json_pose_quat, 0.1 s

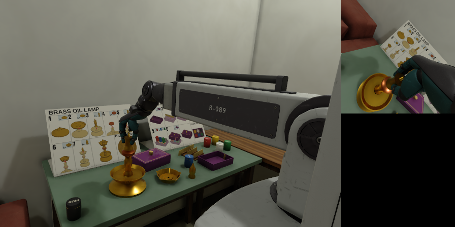R 653 133 201, -1 0 -100, 91 41 -1, 21, tips 14 29 122, 24 64 123, 7 65 123, -8 28 64, -17 31 56. Base. Camera -84 381 493, 84 -49 -22, -49 -87 6
{"arm": {"position": [0.653, 0.133, 0.201], "rotation": [0.002, -0.543, -0.839, 0.003], "gripper": 0.021, "thumb": [0.014, 0.029, 0.122], "index": [0.024, 0.064, 0.123], "middle": [0.007, 0.065, 0.123], "ring": [-0.008, 0.028, 0.064], "little": [-0.017, 0.031, 0.056]}, "base": [0.000, 0.000, 0.000]}

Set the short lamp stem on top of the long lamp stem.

{"arm": {"rotation": [0.002, -0.706, -0.708, 0.002], "gripper": 0.006, "thumb": [0.016, 0.042, 0.117], "index": [0.023, 0.059, 0.122], "middle": [0.006, 0.056, 0.119], "ring": [-0.008, 0.028, 0.063], "little": [-0.016, 0.031, 0.057]}}
